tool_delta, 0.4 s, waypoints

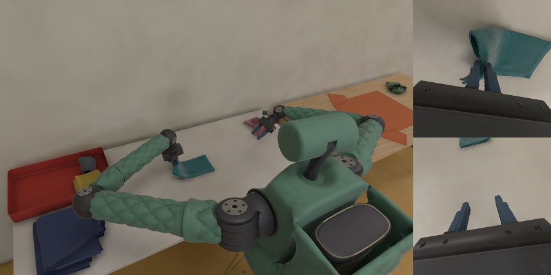R 407 1073 1322, -65 67 -36, -48 0 88, 50. L -80 1104 1063, 18 98 9, 88 -20 43, 11. Base. Camera 1990, 6 65 76, 100 -9 0

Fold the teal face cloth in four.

R499501500 L501566479520499500495 B500500500
